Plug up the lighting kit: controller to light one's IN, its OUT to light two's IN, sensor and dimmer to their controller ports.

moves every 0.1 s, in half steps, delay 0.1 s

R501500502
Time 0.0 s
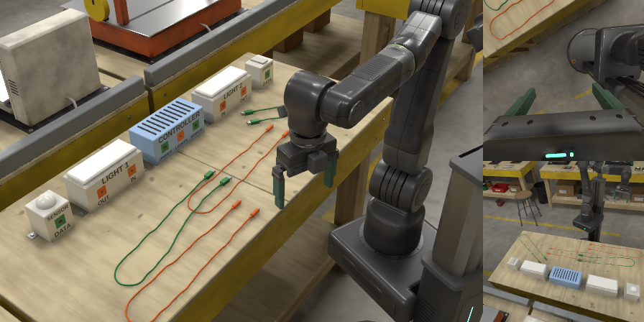C537 R527695475500600500586500552110e598622533

B500502505
B501509517
B502518534
R496500500 B502526549
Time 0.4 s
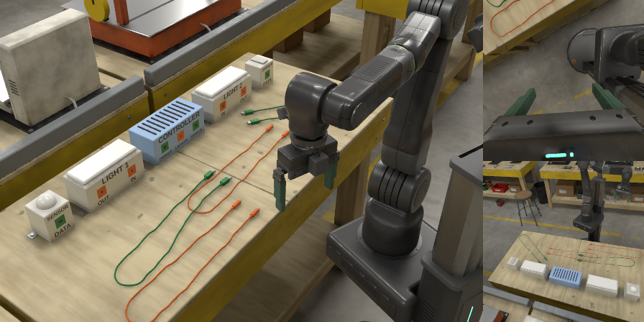C537 R526695468500600500582500558110e593622532

B502531560
B502535566
B502535568
B502533564
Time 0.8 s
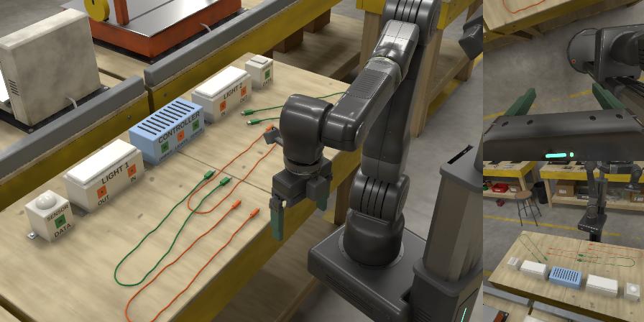C537 R523695449500600500571500571110e578622523

B502529556
B502523544
B501515529
B500506512
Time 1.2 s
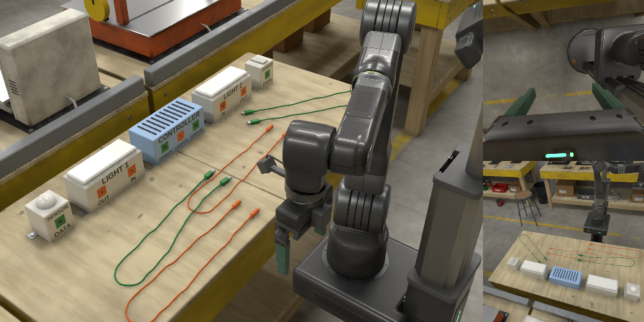C537 R523695434500600500560500580110e567622515

hold
hold
hold
hold
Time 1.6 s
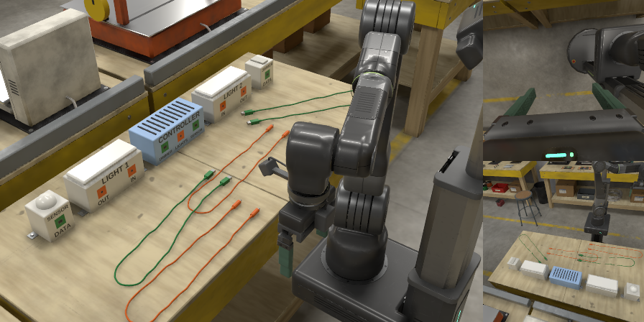C537 R524695434500600500560500580110e567622515

hold
hold
R477506518500504500500
R451512534501508502500
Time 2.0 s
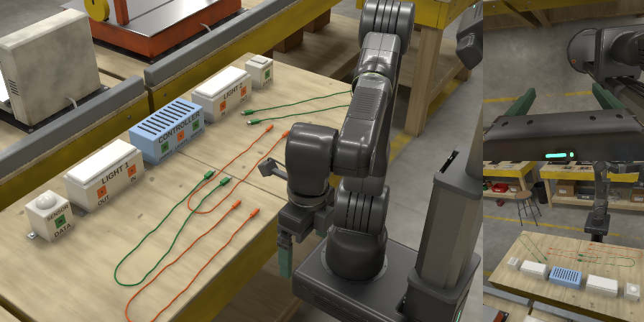C537 R521696436500600500562500579110e568622515

R431520549501512502500
R421524561501516502500
R420526575503518503500
R424524580503516503500
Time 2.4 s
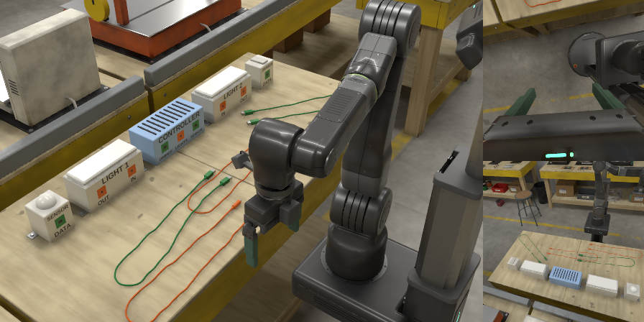C537 R504701450499600502570500571110e569622513

R431524586503516503500
R435526590501516504500
R441526596503516503500
R448526598503516503500
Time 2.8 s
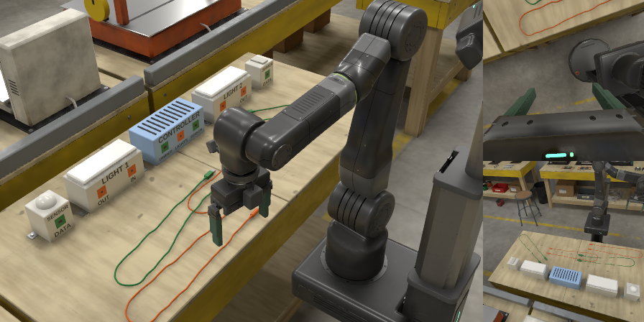C537 R492706467498600503577500563110e570622511

R455526599503518503500
R461526603503518503500
R469524607503516503500
R478524608505516502500
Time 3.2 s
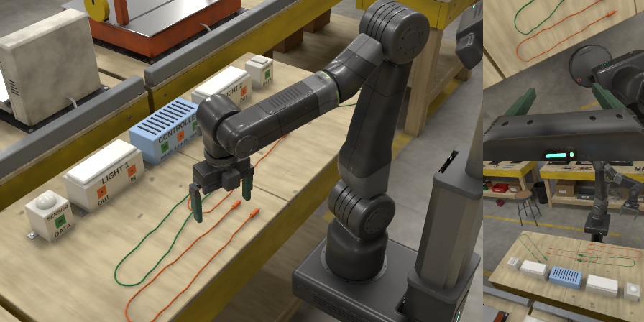C537 R483712491497600505586500552110e570622508

R486526611505516502500
R492526611503516503500
R501524611503516503500
R509526610504518500500
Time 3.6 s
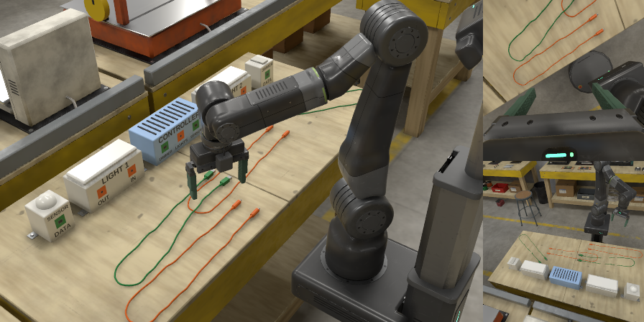C537 R482718515496600507591501541110e569622507

R517526607504518500500
R523526607504516500500
R531524606504516500500
R537526604504516500500
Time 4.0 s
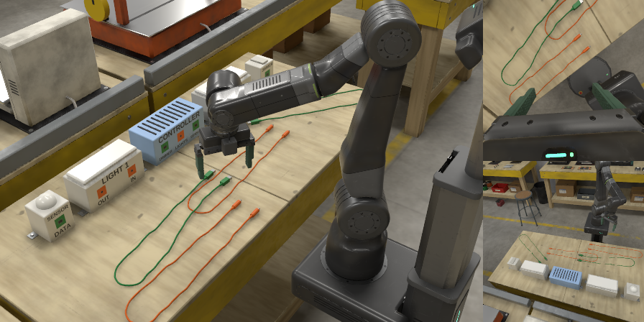C537 R487723535497600509595500531110e567622506

R546526600505516502500
R554526597504518500500
R558524593504518500500
R558526593504516500500
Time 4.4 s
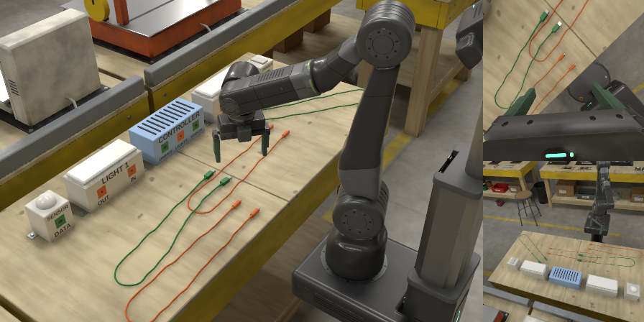C537 R498728556497599511598501518110e565622506

R555526595504516500500
R546526600506518500500
R537526604506518498500
R530526604504516499500
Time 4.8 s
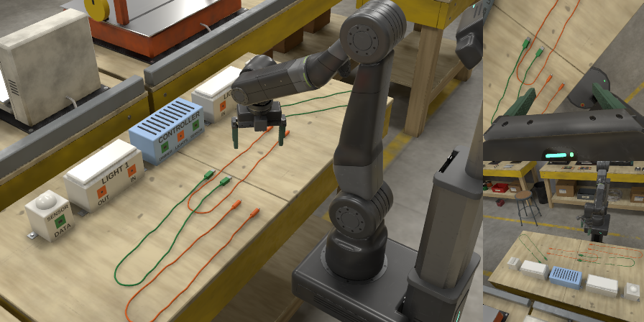C537 R508734577499599514600500506110e557622511

R525526606504516499500
R519526609504518500500
R515526608504518500500
R515524608504516499500
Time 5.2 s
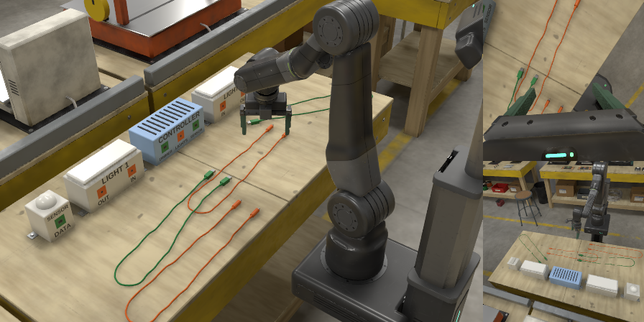C537 R512740600501599515600501493110e547625526

R513524609504516499500
R509526610506516500500
R507526609506516500500
R506524607504516499500
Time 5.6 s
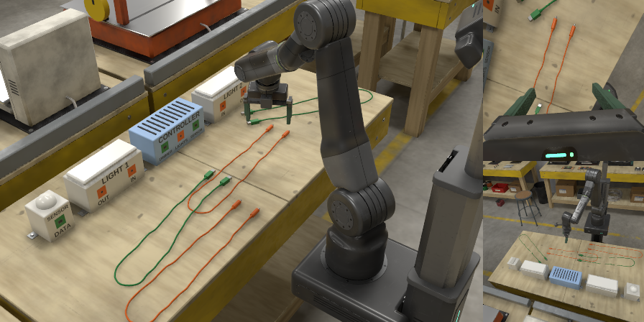C537 R515746626504598518598500480110e539632544

R506524607504516499500
R504524604504516499500
R502518587504514500500
R503514568504510500500
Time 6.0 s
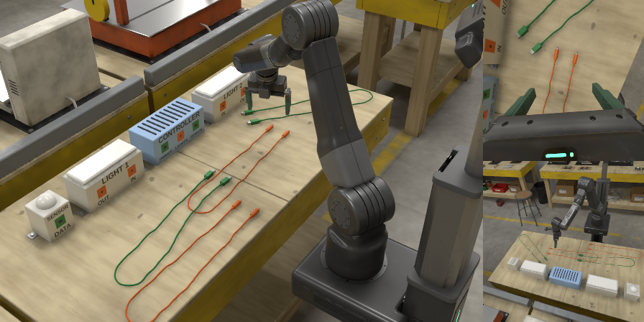C537 R516751647506598519595500469110e535642560

R501506536502506499500
hold
hold
hold
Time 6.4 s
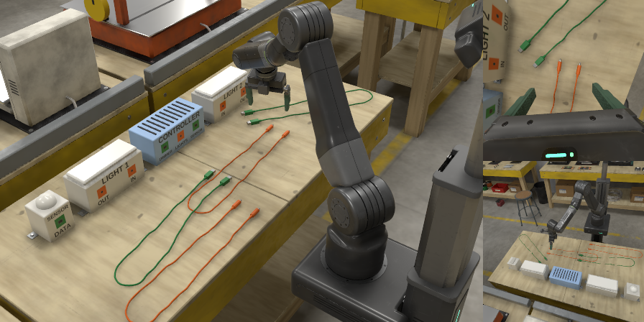C537 R516751650507598519594500467110e534644564

hold
hold
hold
R500496496
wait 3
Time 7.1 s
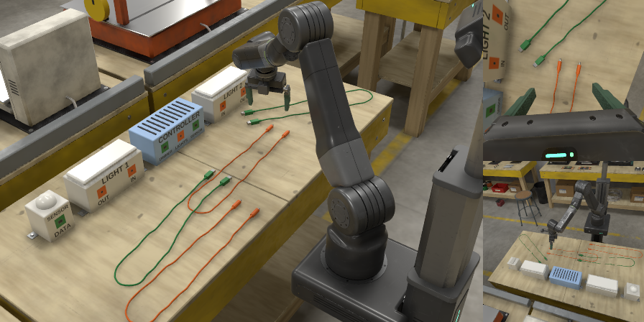C537 R516751650507598519595500467110e534644564

R501518508503508501460
R502542521504516500460
R501562534506522498460
R500570539507524497500
R501564534507522497460
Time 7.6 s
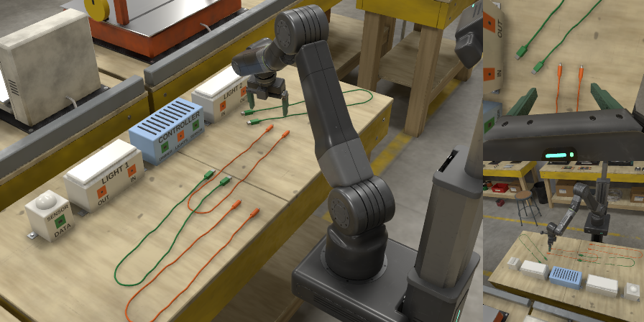C537 R516761656510597521590500456082e530652572

R503546523506518498460
R503522512502510499468
hold
hold
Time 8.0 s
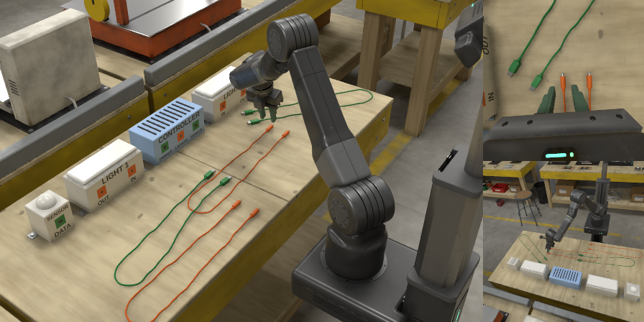C537 R516770661514597522584500446030e528657577

hold
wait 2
R500514500
R501528502
R503536501502502499500
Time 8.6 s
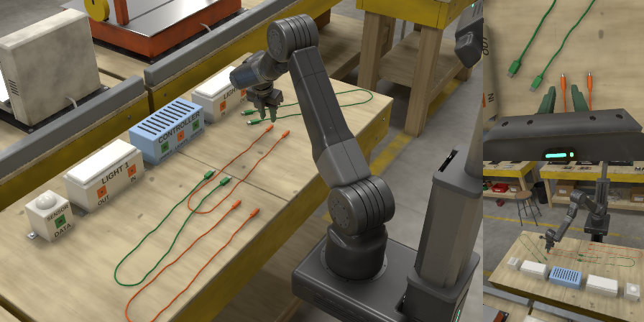C537 R516773661514597522584500446030e527659578

R503534501
R502532499
R501528502
R502514499
